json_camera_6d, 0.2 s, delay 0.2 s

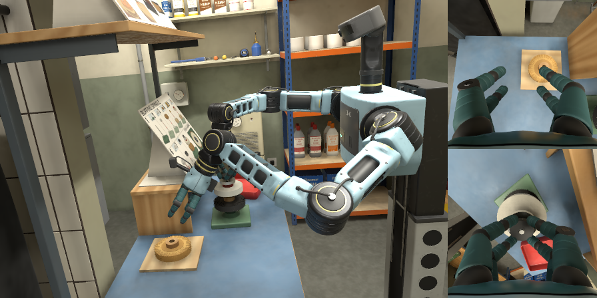R 10 89 1198, 9 95 29, -81 -10 57, 12, tips 21 -13 128, 19 14 129, -19 15 130, -19 -16 130. L -119 165 928, -49 82 28, 5 -30 95, 51, tips 19 34 131, 19 -34 131, -19 -34 131, -19 34 131. Base. Camera 611, -9 -95 -29
{"right": {"position": [0.010, 0.089, 1.198], "rotation": [-0.573, 0.293, -0.765, -0.814, -0.097, 0.573], "gripper": 0.012, "thumb": [0.021, -0.013, 0.128], "index": [0.019, 0.014, 0.129], "middle": [-0.019, 0.015, 0.130], "ring": [-0.019, -0.016, 0.130]}, "left": {"position": [-0.119, 0.165, 0.928], "rotation": [-0.869, -0.485, -0.103, 0.053, -0.298, 0.953], "gripper": 0.051, "thumb": [0.019, 0.034, 0.131], "index": [0.019, -0.034, 0.131], "middle": [-0.019, -0.034, 0.131], "ring": [-0.019, 0.034, 0.131]}, "base": [0.000, 0.000, 0.000]}

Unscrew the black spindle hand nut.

{"right": {"position": [0.011, 0.089, 1.198], "rotation": [0.409, 0.230, -0.883, -0.908, 0.202, -0.368], "gripper": 0.000, "thumb": [0.019, -0.001, 0.123], "index": [0.019, -0.010, 0.116], "middle": [-0.019, -0.009, 0.117], "ring": [-0.019, 0.010, 0.117]}, "left": {"position": [-0.118, 0.165, 0.928], "rotation": [-0.868, -0.485, -0.103, 0.053, -0.297, 0.953], "gripper": 0.051, "thumb": [0.019, 0.034, 0.131], "index": [0.019, -0.034, 0.131], "middle": [-0.019, -0.034, 0.131], "ring": [-0.019, 0.034, 0.131]}, "base": [0.000, 0.000, 0.000]}
